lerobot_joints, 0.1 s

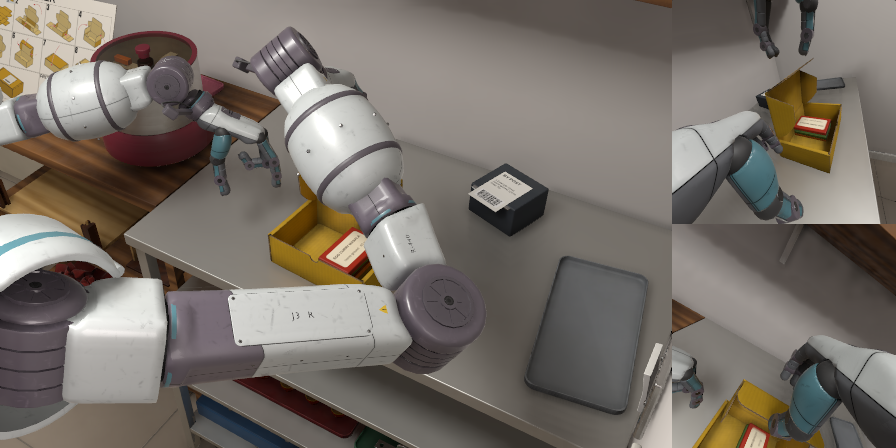R joints 93 37 -58 116 43 -94 60, 735 -73 296, 10 1 -99, 99 4 10, 59, tips 22 18 153, 29 97 154, 6 97 154. L joints 71 48 -51 107 80 -60 6, 682 100 126, -17 -28 -94, -72 69 -7, 55, tips 21 -7 153, 21 -110 155, 9 -55 92. Torso joints 472. Base. Camera -144 -808 1085, 58 48 -66, 63 -78 -2
{"right_j1.pos": 92.6, "right_j2.pos": 37.3, "right_j3.pos": -57.8, "right_j4.pos": 115.8, "right_j5.pos": 42.7, "right_j6.pos": -94.3, "right_j7.pos": 59.5, "right_grip.pos": 49, "right_thumb_x.pos": 21.5, "right_thumb_y.pos": 18.4, "right_thumb_z.pos": 152.9, "right_index_x.pos": 29.4, "right_index_y.pos": 97.2, "right_index_z.pos": 154.3, "right_middle_x.pos": 5.8, "right_middle_y.pos": 97.4, "right_middle_z.pos": 154.2, "left_j1.pos": 71.3, "left_j2.pos": 48.1, "left_j3.pos": -50.6, "left_j4.pos": 106.9, "left_j5.pos": 80.2, "left_j6.pos": -59.8, "left_j7.pos": 6.1, "left_grip.pos": 46, "left_thumb_x.pos": 21.5, "left_thumb_y.pos": -6.8, "left_thumb_z.pos": 153.5, "left_index_x.pos": 21.4, "left_index_y.pos": -110.0, "left_index_z.pos": 155.1, "left_middle_x.pos": 8.9, "left_middle_y.pos": -54.7, "left_middle_z.pos": 92.4, "t1.pos": 472.4, "forward.pos": 0.0, "left.pos": 0.0, "turn_left.pos": 0.0}

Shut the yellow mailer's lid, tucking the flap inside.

{"right_j1.pos": 93.6, "right_j2.pos": 34.9, "right_j3.pos": -57.5, "right_j4.pos": 110.6, "right_j5.pos": 47.5, "right_j6.pos": -96.3, "right_j7.pos": 57.4, "right_grip.pos": 49, "right_thumb_x.pos": 21.6, "right_thumb_y.pos": 18.7, "right_thumb_z.pos": 152.9, "right_index_x.pos": 29.3, "right_index_y.pos": 96.9, "right_index_z.pos": 154.4, "right_middle_x.pos": 5.9, "right_middle_y.pos": 96.8, "right_middle_z.pos": 154.2, "left_j1.pos": 71.6, "left_j2.pos": 44.6, "left_j3.pos": -49.7, "left_j4.pos": 98.8, "left_j5.pos": 80.9, "left_j6.pos": -58.7, "left_j7.pos": 8.5, "left_grip.pos": 58, "left_thumb_x.pos": 21.4, "left_thumb_y.pos": 4.2, "left_thumb_z.pos": 153.5, "left_index_x.pos": 21.4, "left_index_y.pos": -121.0, "left_index_z.pos": 155.1, "left_middle_x.pos": 8.9, "left_middle_y.pos": -54.3, "left_middle_z.pos": 92.2, "t1.pos": 472.1, "forward.pos": -0.1, "left.pos": 0.0, "turn_left.pos": 0.0}
